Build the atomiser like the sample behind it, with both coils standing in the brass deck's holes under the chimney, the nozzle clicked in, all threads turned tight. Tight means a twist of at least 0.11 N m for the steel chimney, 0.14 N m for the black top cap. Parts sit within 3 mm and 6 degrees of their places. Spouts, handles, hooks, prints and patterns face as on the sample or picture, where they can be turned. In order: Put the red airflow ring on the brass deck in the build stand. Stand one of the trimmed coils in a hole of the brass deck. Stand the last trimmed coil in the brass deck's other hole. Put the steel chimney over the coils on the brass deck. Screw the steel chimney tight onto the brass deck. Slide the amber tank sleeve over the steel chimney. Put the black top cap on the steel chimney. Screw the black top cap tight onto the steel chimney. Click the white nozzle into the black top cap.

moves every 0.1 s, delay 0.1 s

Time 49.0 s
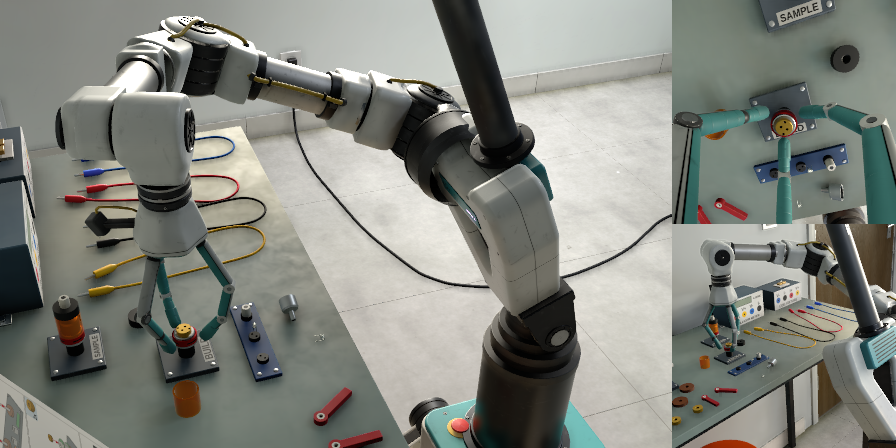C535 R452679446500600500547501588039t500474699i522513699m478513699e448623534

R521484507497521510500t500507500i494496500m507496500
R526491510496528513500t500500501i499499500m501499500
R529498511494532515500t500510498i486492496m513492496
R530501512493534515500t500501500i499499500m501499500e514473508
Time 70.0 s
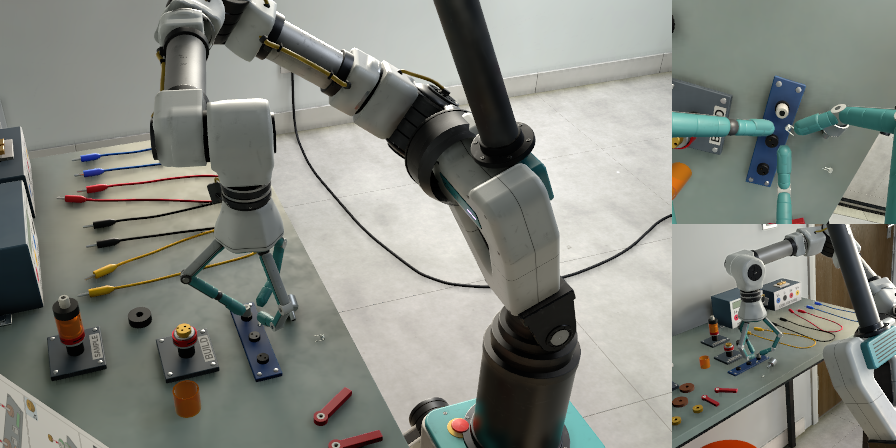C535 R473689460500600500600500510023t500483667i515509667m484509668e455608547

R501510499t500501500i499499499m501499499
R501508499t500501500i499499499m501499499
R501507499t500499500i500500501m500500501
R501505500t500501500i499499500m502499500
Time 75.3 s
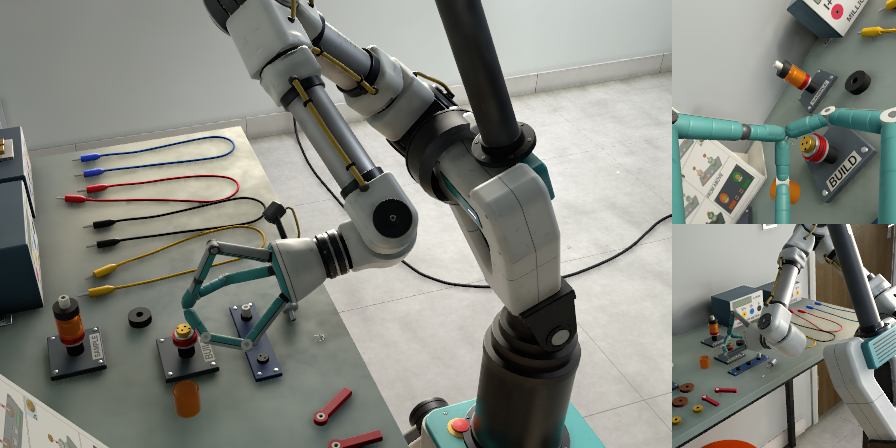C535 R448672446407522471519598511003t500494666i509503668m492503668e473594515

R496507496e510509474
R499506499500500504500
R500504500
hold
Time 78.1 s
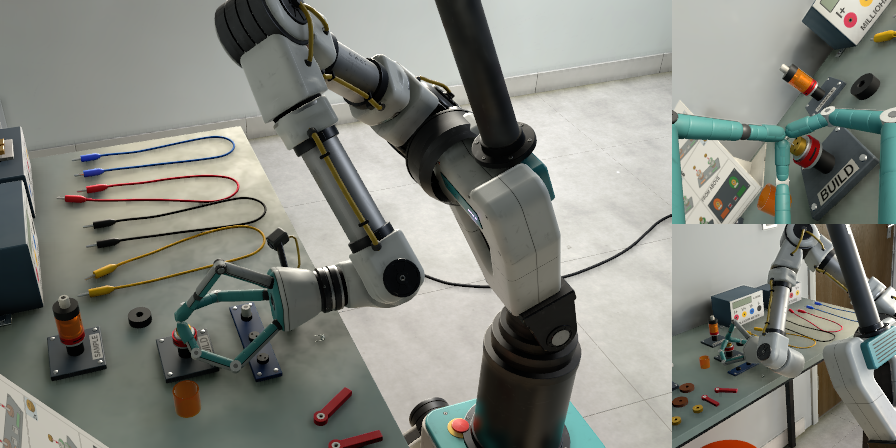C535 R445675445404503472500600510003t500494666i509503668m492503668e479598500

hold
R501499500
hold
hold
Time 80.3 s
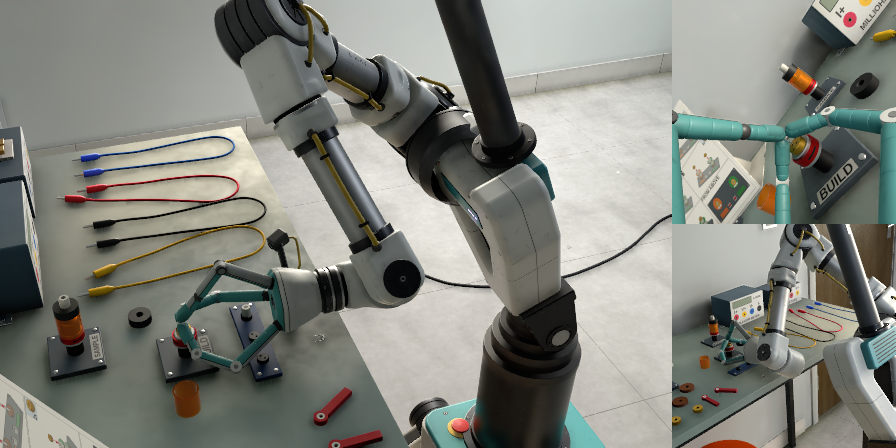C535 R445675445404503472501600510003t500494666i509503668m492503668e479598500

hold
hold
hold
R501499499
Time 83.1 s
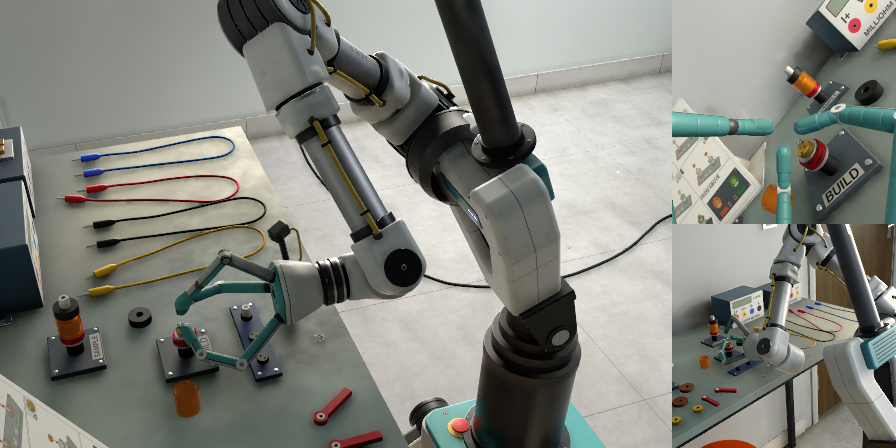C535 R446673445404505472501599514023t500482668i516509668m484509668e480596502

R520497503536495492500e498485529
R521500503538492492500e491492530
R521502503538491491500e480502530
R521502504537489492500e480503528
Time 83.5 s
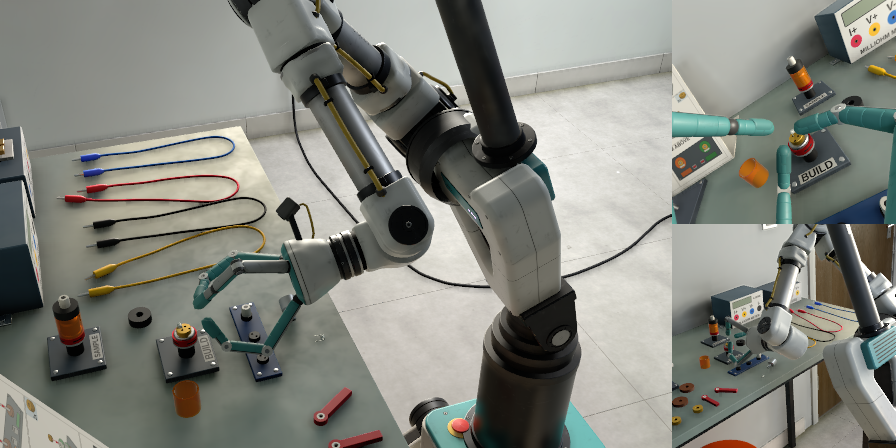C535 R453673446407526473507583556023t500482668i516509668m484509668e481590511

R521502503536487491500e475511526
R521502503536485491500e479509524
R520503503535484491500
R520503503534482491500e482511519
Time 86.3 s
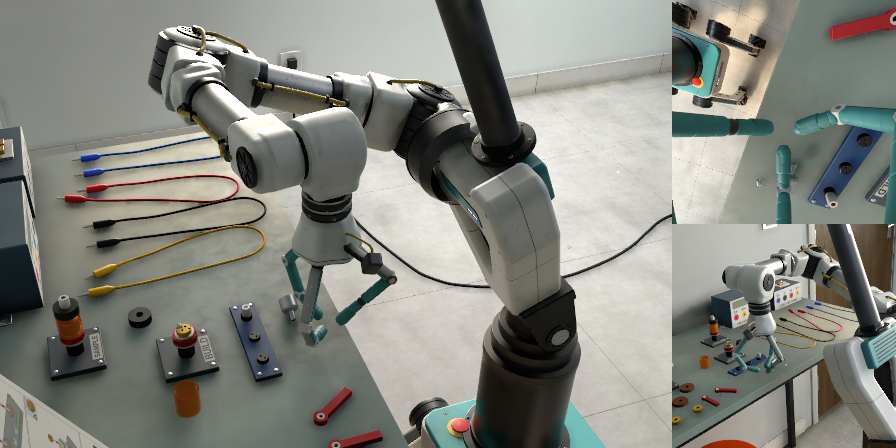C535 R497690455500600500402500481023t500482668i516509668m484509668e448625529

R501499499
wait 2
R501494500
R501490502500499500500
R498487511500494500500
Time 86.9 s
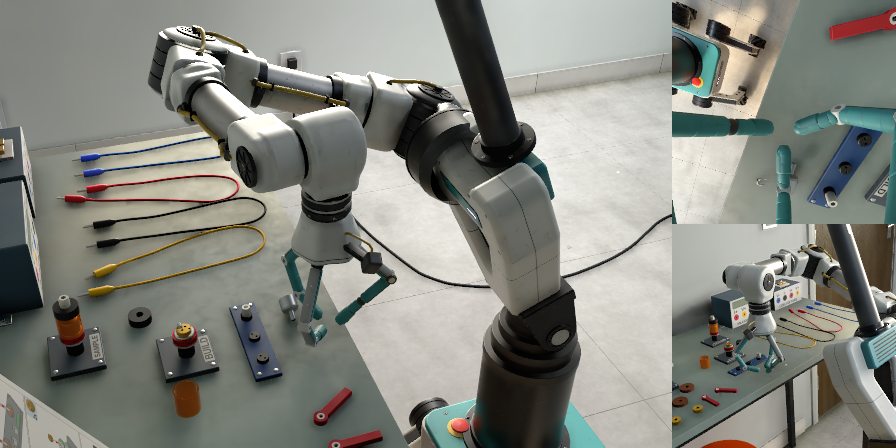C535 R497689456500600500402500481023t500482668i516509668m484509668e448625529

R495488522500487500500e495502525
R490493537500478500500e492508539
R488499547500473500500e490516548
R488504547501473500500
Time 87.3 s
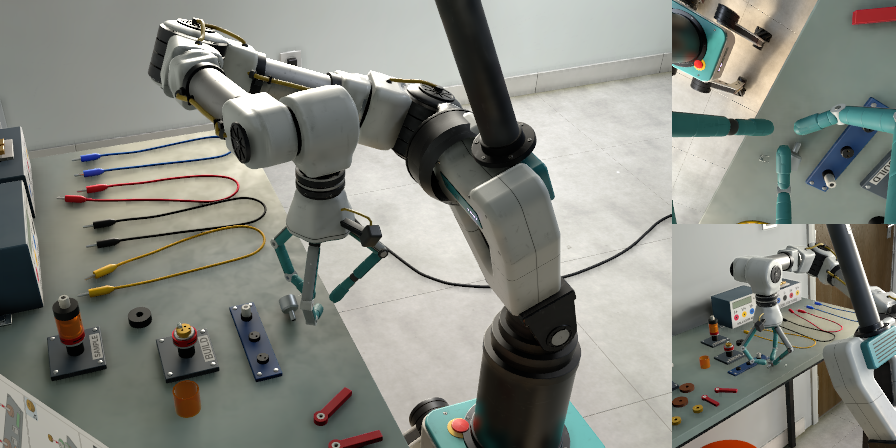C535 R495686464500600499406500465023t500482668i516509668m484509668e447625536

R490506541501477501500
R494508527501484501500
R498509515501491500500
R500507506501496500500
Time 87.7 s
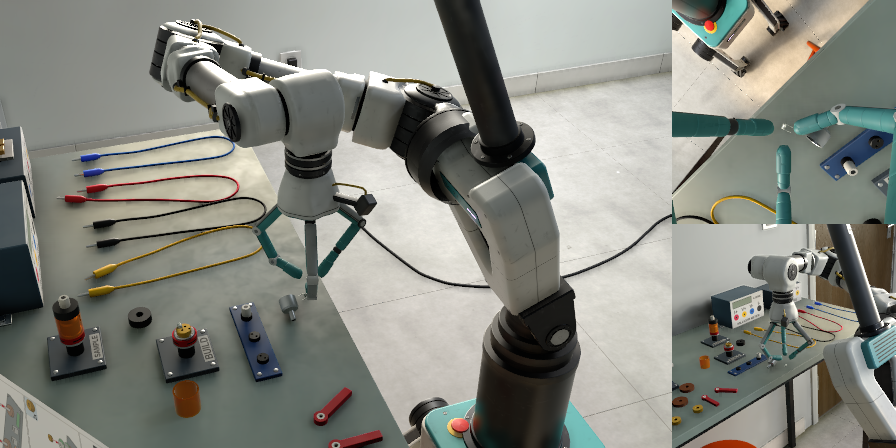C535 R491688477500600499418499442023t500482668i516509668m484509668e444631550

hold
hold
hold
hold
R501504499500501500500t500501500i499500500
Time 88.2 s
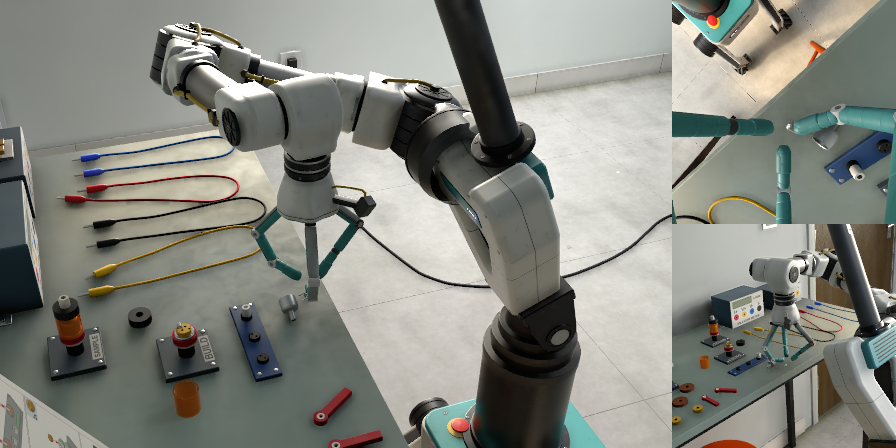C535 R491690478500600500420500441023t500482668i516509668m484509668e444633551

R502508498t500502499i498499499m502499499
R502511498500502500500t500502500i498499500m502499500
R502511498t500501499i498499499m502499499
R501508499t500502499i498499499m502499499
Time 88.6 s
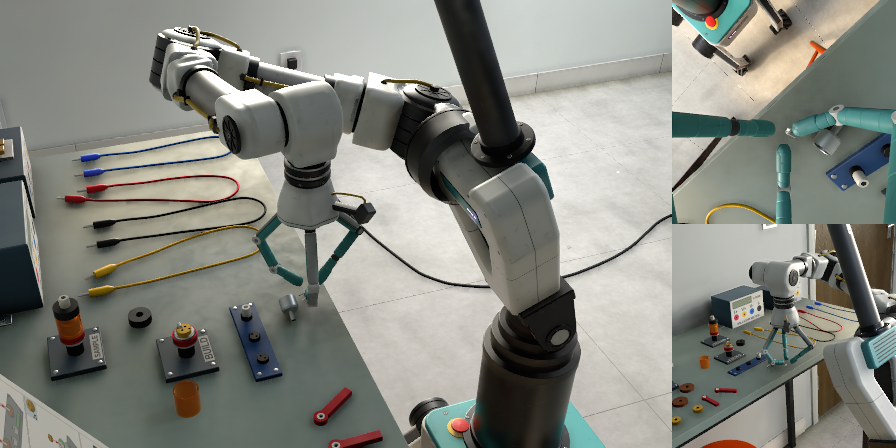C535 R491693478500600500419500442020t500484667i514508667m486508667e444634550

R501506499t500501500i499500500m501500500
R501505499t500501500i499499500m501499500
R501504499i499499500m501499500
Rm501500500
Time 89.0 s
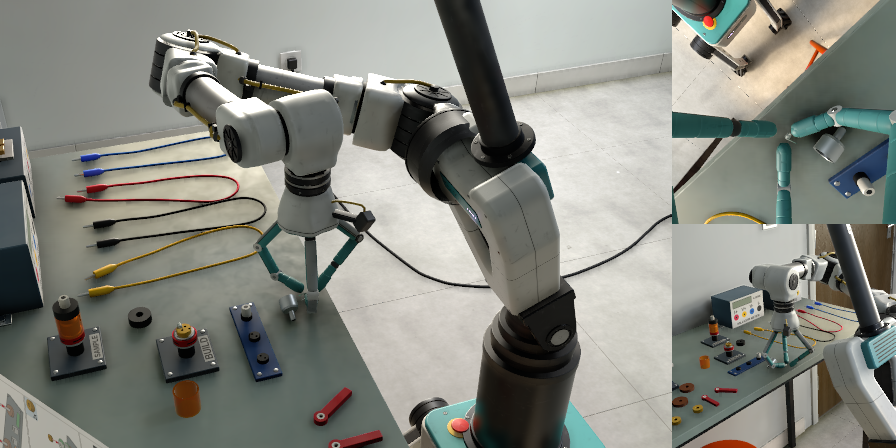C535 R491695478500600500418500442017t500485667i512507667m487507667e443636550

Rt500501500i499499500m501500500
Rt500500501
Rt500501500i499499500m501499500
Rt500504501i496498501m503498501
Rm503498501
Rt500504500i496498500m504498500
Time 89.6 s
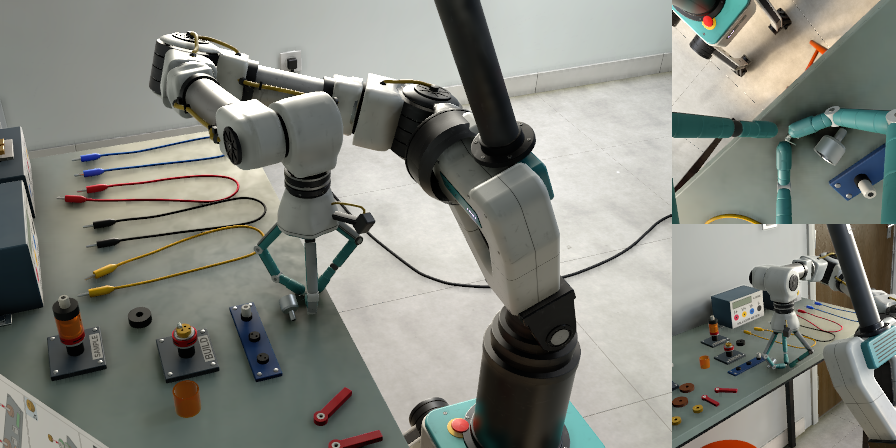C535 R491696478500600500418500442012t500487667i510506667m489506667e443637550

Rt500505500i495498500m504497500
Rt500505500i499500500m501500500
Rt500505500
Rt500500499i497499498m503500498
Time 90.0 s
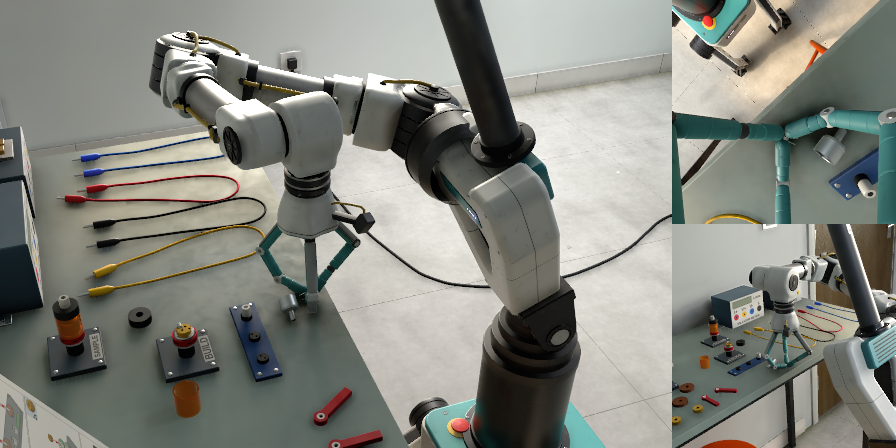C535 R491696477500600500418500442004t500494667i508504668m491504668e443636550

Rt500500499i496498498m504499498
hold
Ri496499498
hold
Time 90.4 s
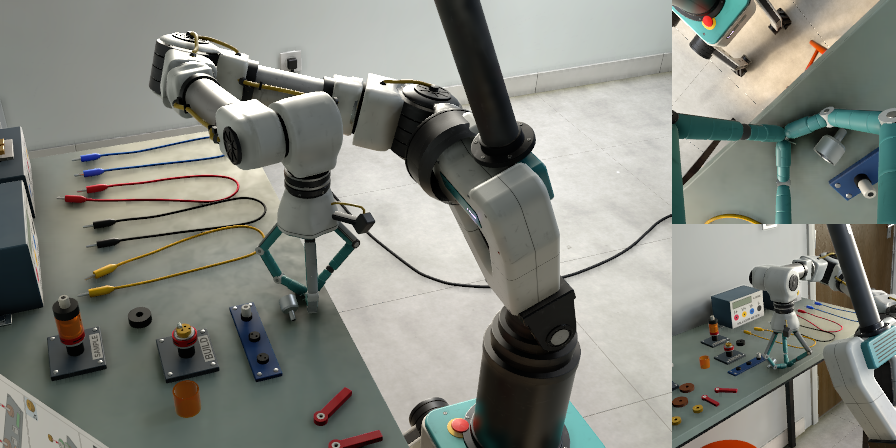C535 R491696477500600500418500442003t500495667i508503668m491505668e443637550

hold
hold
R502498500
R502495500
R502491500
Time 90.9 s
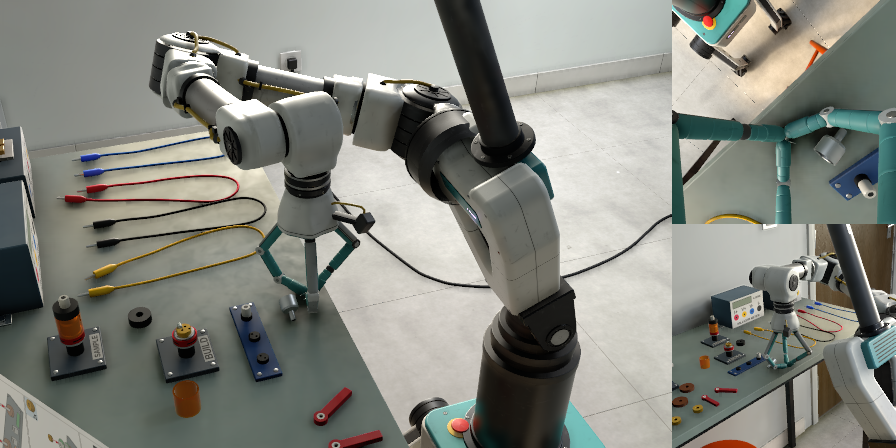C535 R491696478500600500418500442003t500495667i508503668m491505668e443636550

R501489499
R501488499
R501489499
R501492500
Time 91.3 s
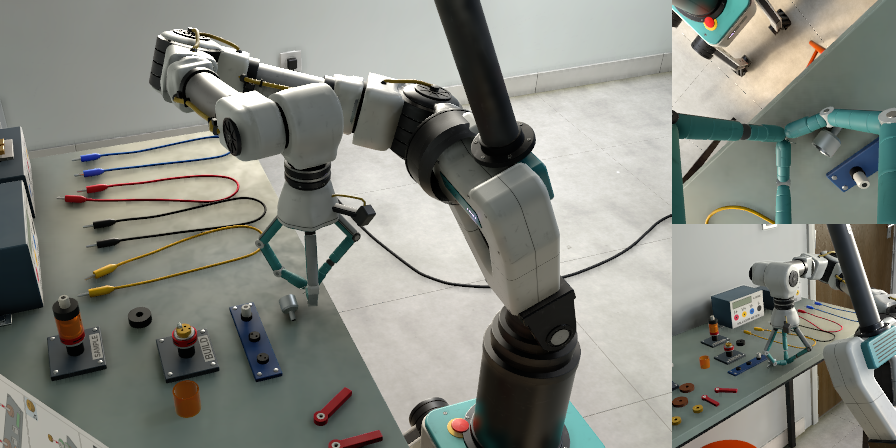C535 R491692477500600500418500442003t500495667i508503668m491505668e443635550

R501495500
hold
hold
hold
R501494498500503501500e501495504
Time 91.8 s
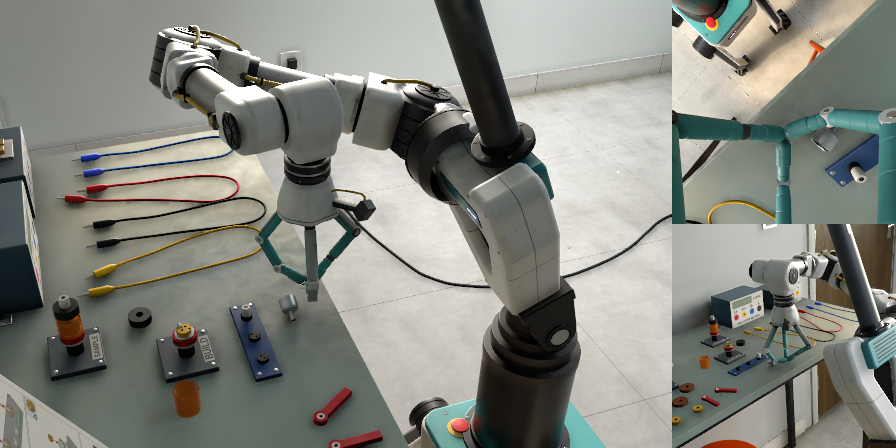C535 R491691478500600500418500442003t500495667i508503668m491505668e444634550

R499489497499507503500
R497487495498514506500
R494489494497521508500
R492492492495525509500
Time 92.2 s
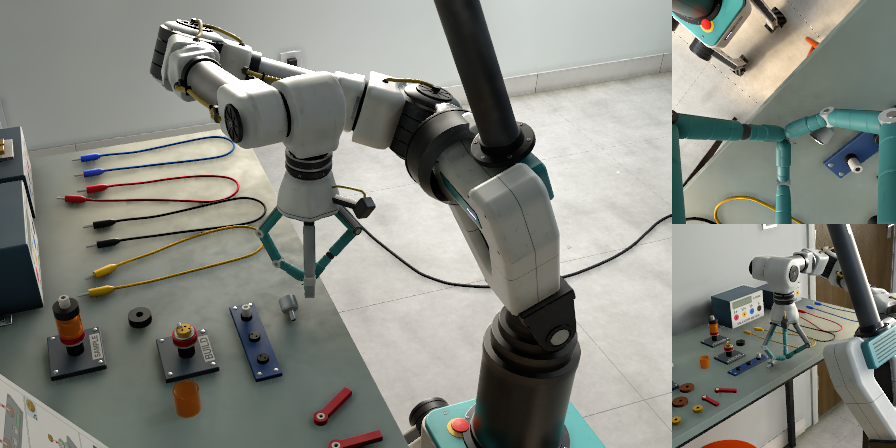C535 R490688477497600499415497448003t500495667i508503668m491505668e445630550

R492493491494527510500
R492494491493527510500e507481501
R492494491492527510500e508480501
R492495491491527509500e508481502
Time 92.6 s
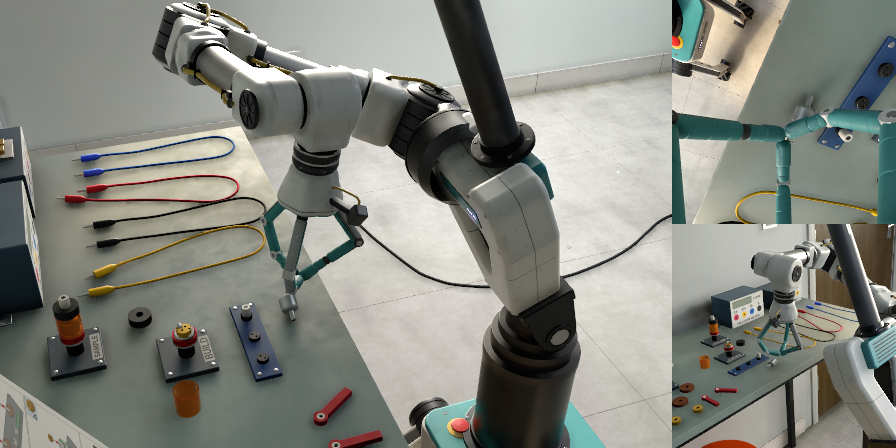C535 R486686474485599495404484477003t500495667i508503668m491505668e447623549

R492495492491527509500
R492495491490526508500
R492495491489526509500
R492495491488526508500
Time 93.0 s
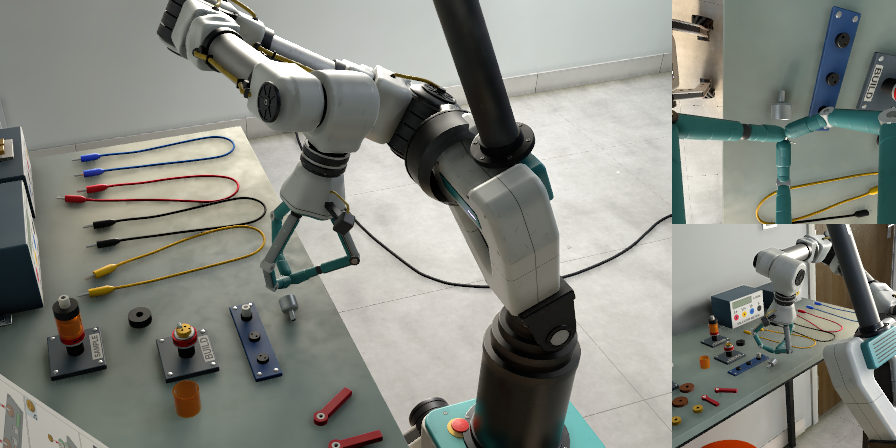C535 R482684471473596492404474510003t500495667i508503668m491505668e450616548

R491495491487526508500
R491495491486525508500
R491496492485525508500
R492495492485524508500e508486497
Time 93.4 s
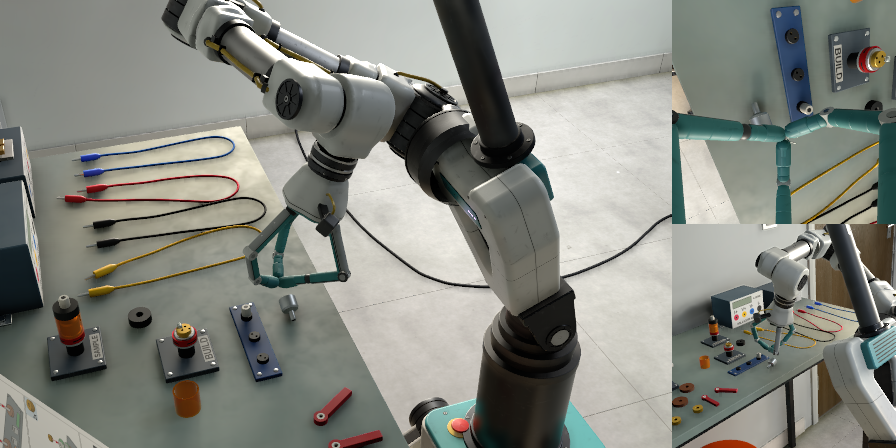C535 R478683468461591488415469543003t500495667i508503668m491505668e453611546

R492495491484524507500e508487496
R492495491483524507500e508487495
R491496491482523507500
R491496491482523506500
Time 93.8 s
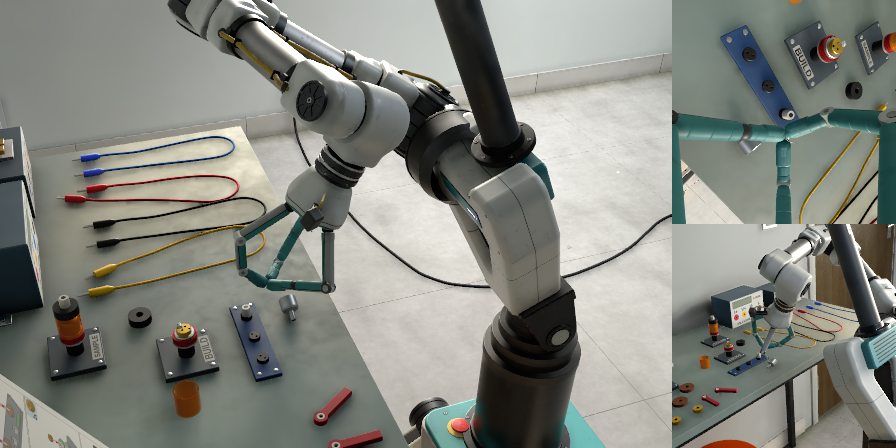C535 R474681465449585485434473570003t500495667i508503668m491505668e456606544

R492496491481522506500
R492496491480522506500
R491496491480521506500
R491495491479520506500
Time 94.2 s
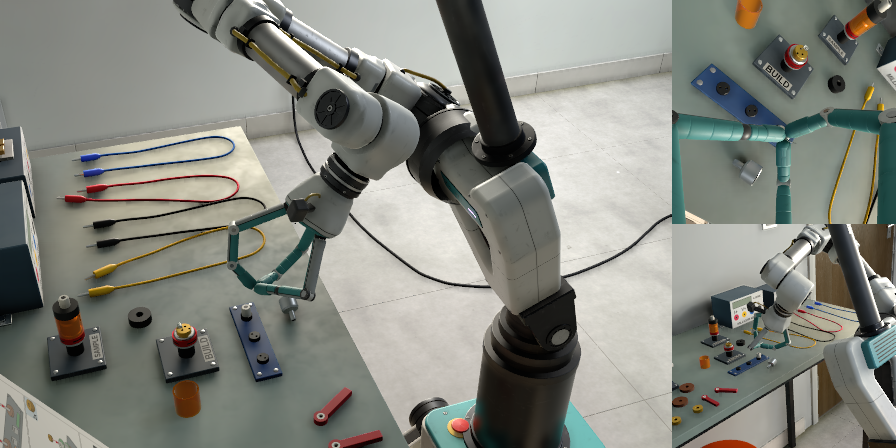C535 R470680462440578482454485587003t500495667i508503668m491505668e459603541

R491496491479519506500
R491496491478519506500e505495489
R491496491477518505500
R491496491476518505500
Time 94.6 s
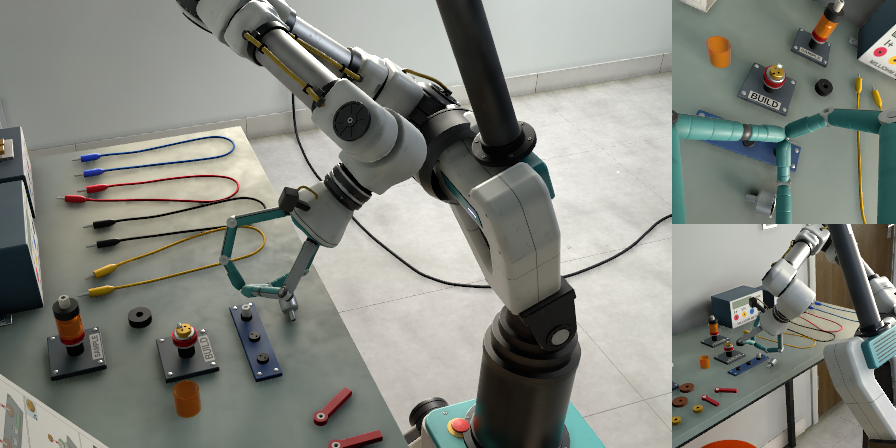C535 R466678459431569479477506597003t500495667i508503668m491505668e461601536

R491496491476517505500
R491497491476516505500
R491496491475515505500
R491497491474515504500
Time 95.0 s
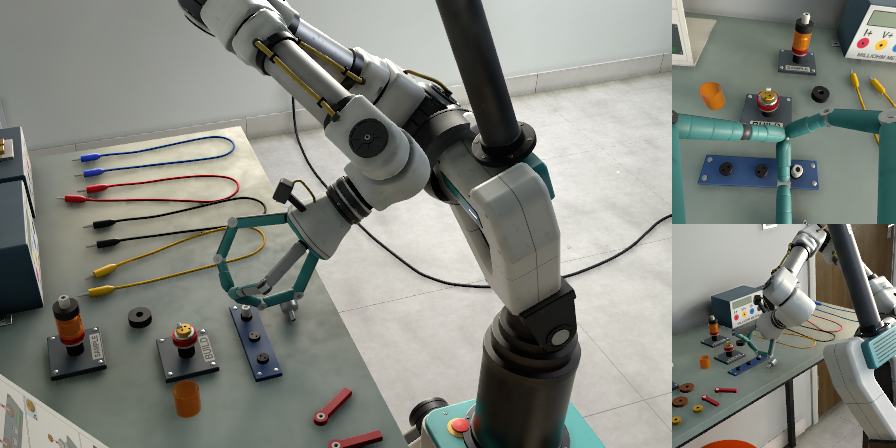C535 R461676455422557476498536593003t500495667i508503668m491505668e462600532

R491496491474514504500
R491497490473513504500e498508486
R491496491473512504500e504499488
R491496491473512504500e509494486
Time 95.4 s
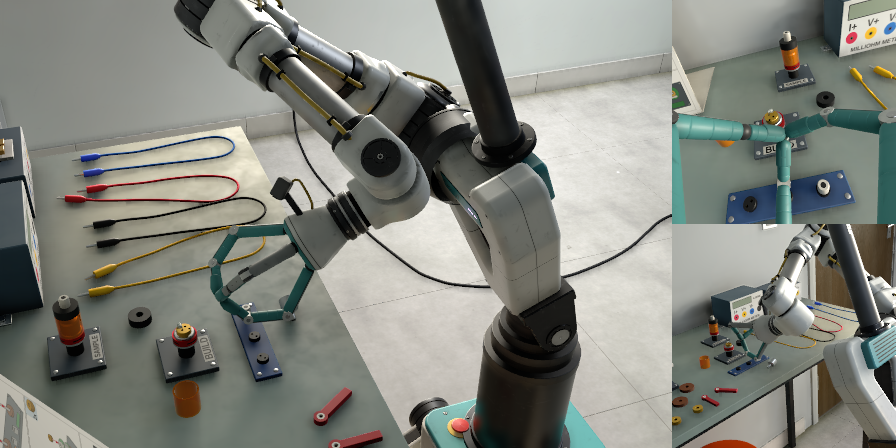C535 R457674452415546474511562578003t500495667i508503668m491505668e462602526

R491496491473511504500e508495486
R491497491472510504500e510493485
R490497491472509504500e507497485
R490496491471508504500e503502486
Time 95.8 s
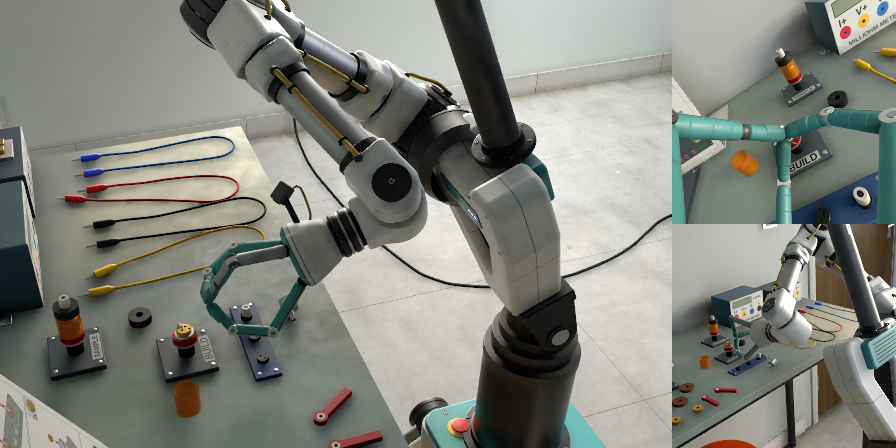C535 R454673450410536473516582555003t500495667i508503668m491505668e465601521

R490497491471507503500e503505485
R490501491472506503500e504504483
R491502492474505503500e509500481
R495506493481503503500e509501480
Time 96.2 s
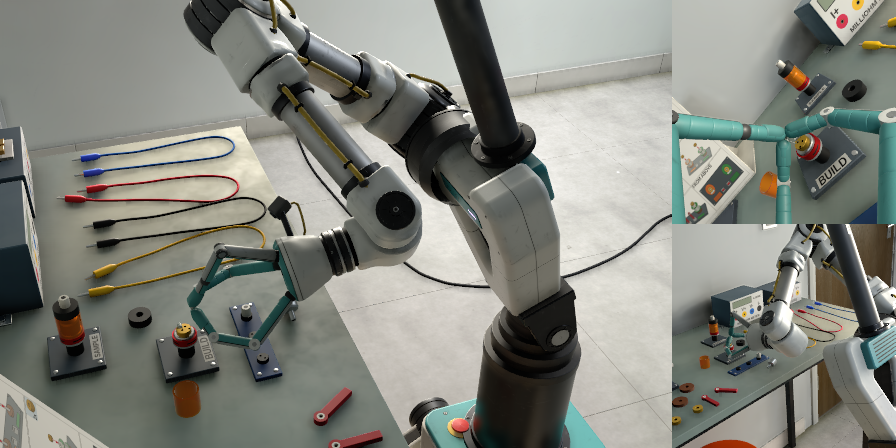C535 R449672446406521472516597519003t500495667i508503668m491505668e467601515

R497509496489502501500e507501485
R499507498495501500500e504502491
R501503499498500500500
hold
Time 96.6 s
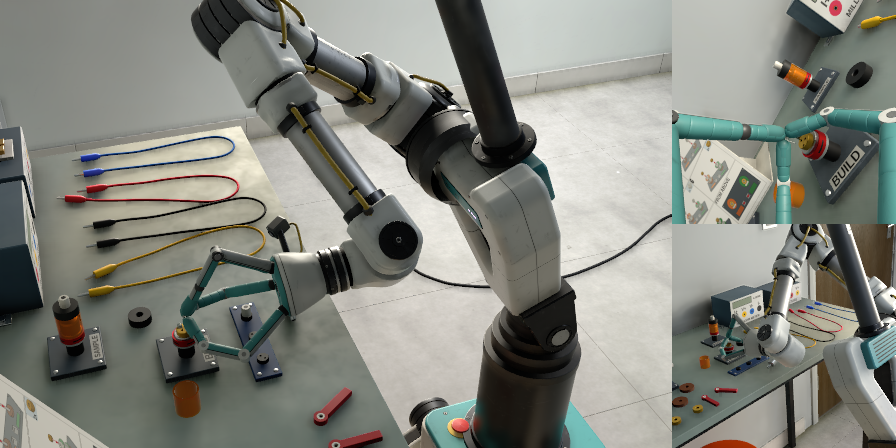C535 R447674445405514472514599501003t500495667i508503668m491505668e470600509

hold
hold
R501500500501500501500
R501501500
R501503500502500502500
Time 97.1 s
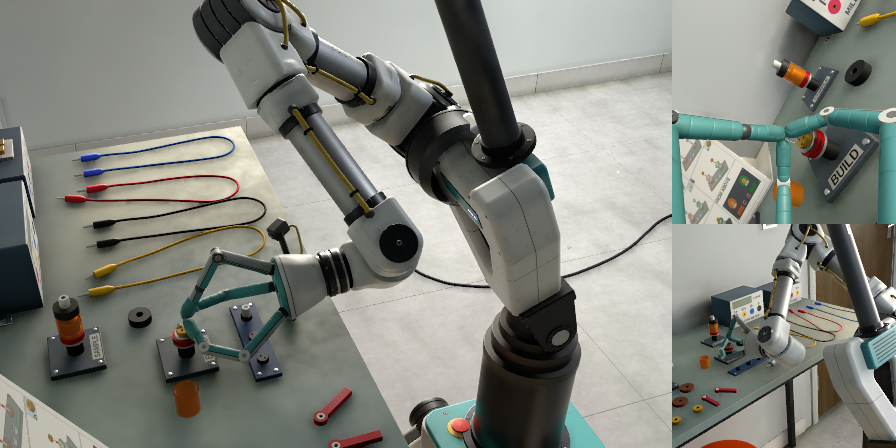C535 R447674445405514472514599501003t500495667i508503668m491505668e471600509

R501503500
hold
hold
hold
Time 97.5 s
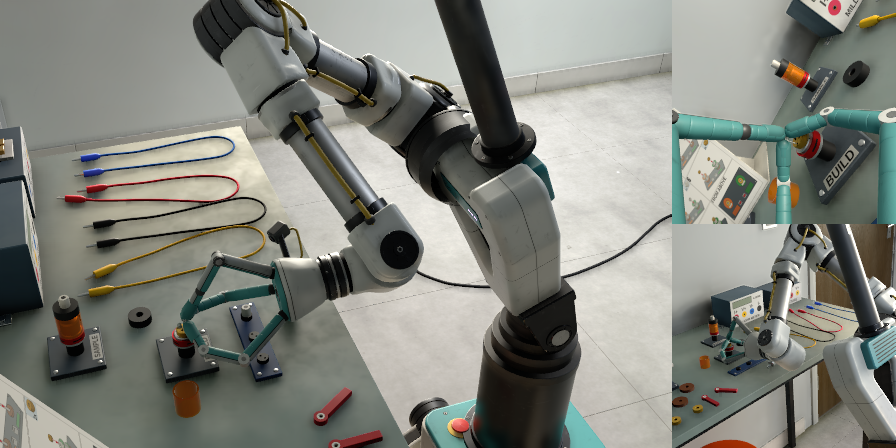C535 R447675445405513472513599502003t500495667i508503668m491505668e471601507

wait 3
R501499500499500500500
hold
R502500500
hold
hold
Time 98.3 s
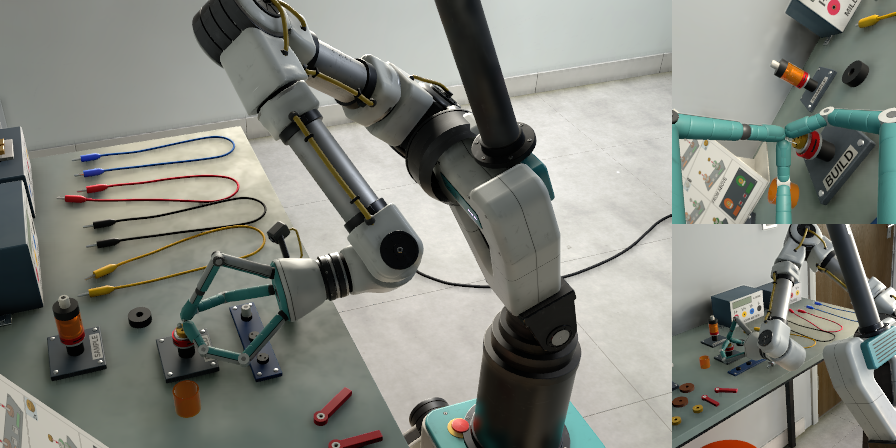C535 R447675445405513472513599502003t500495667i508503668m491505668e471601507

R501500499
hold
hold
R501500500
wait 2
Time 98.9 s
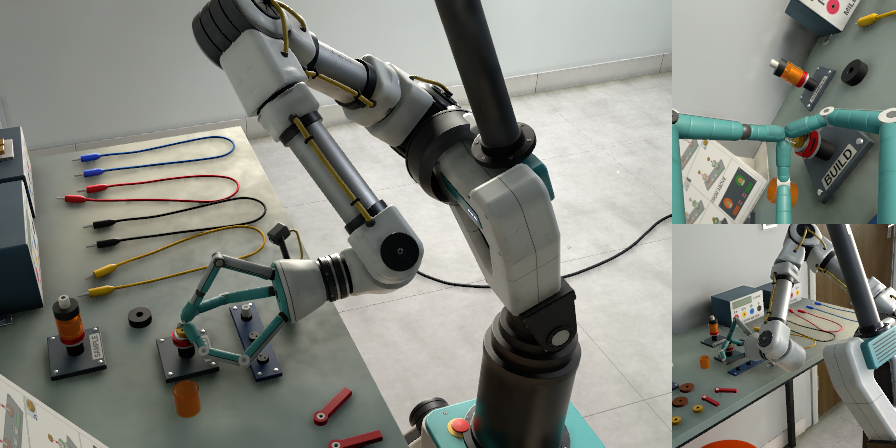C535 R447676445405513472513599502003t500495667i508503668m491505668e471602507

hold
hold
hold
hold
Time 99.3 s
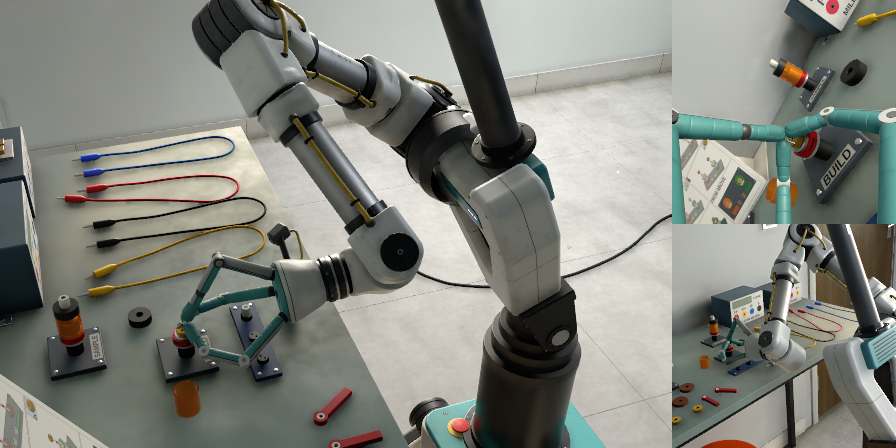C535 R447676445405513472513599502003t500495667i508503668m491504668e471602507

hold
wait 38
R502500500
hold
hold
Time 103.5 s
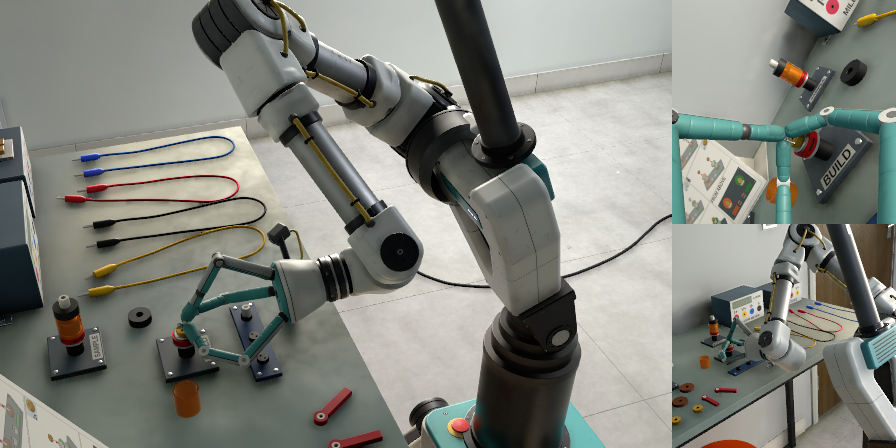C535 R447676445405513472513599502003t500495667i508503668m491504668e471602507

R502500500
hold
R502499501
hold
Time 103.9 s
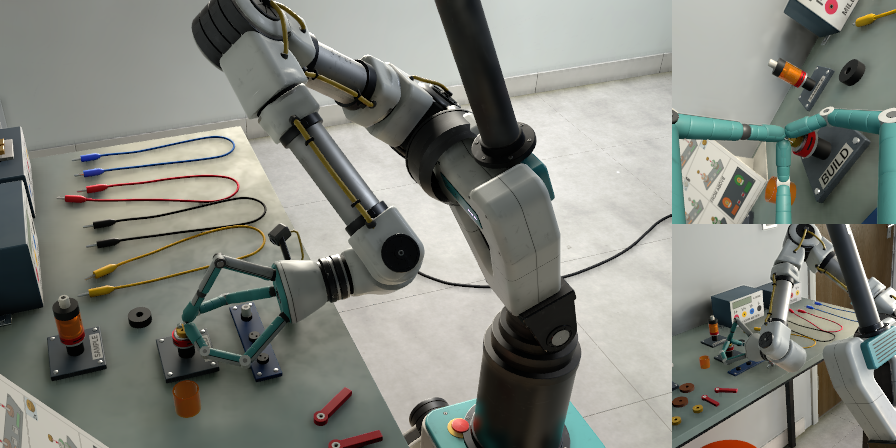C535 R447676445405513472513599502003t500495667i508503668m491504668e471602507

hold
R502499500
hold
hold
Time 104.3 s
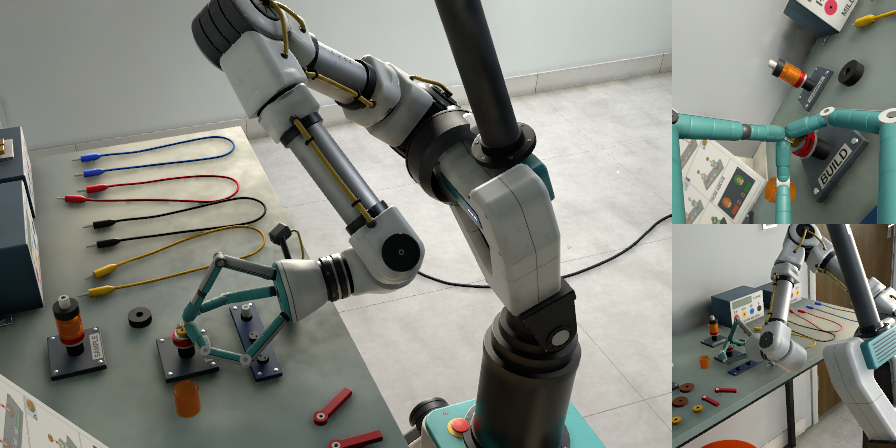C535 R447676446405513472513599502003t500495667i508503668m491504668e471602507

hold
hold
hold
hold
hold
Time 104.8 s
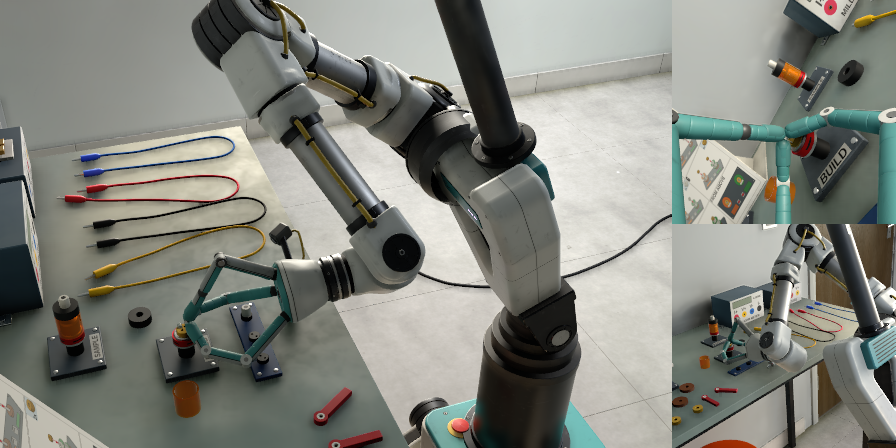C535 R448676446405513472513599502003t500495667i508503668m491504668e471602507

hold
Rt500497500i499501499m501500499
Rt500491500i504504499m497503499
Rt500488501i507506500m494504500
Ri507505500m494504500
